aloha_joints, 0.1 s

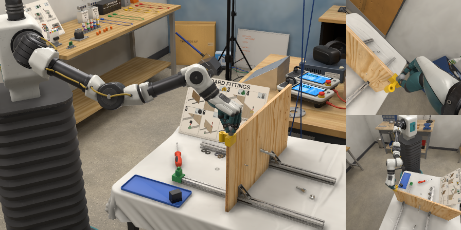R joints 53 34 53 7 -72 19, 589 -603 1087, 4 -4 -100, 76 -65 6, 0, tips 15 37 123, 16 57 125, 7 45 63, -10 43 56, -22 42 50. Torso joints 438. Base. Camera -103 -1890 1853, 32 84 -44, 93 -37 -3
[0.922, 0.592, 0.930, 0.124, -1.254, 0.339, 0.00, 0.015, 0.037, 0.123, 0.016, 0.057, 0.125, 0.007, 0.045, 0.063, -0.010, 0.043, 0.056, -0.022, 0.042, 0.050, 0.438, 0.000, 0.000, 0.000]

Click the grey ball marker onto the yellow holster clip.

[0.914, 0.586, 0.905, 0.124, -1.229, 0.340, 0.00, 0.021, 0.076, 0.102, 0.024, 0.020, 0.101, 0.007, 0.045, 0.063, -0.010, 0.043, 0.056, -0.022, 0.042, 0.050, 0.438, 0.000, 0.000, 0.000]
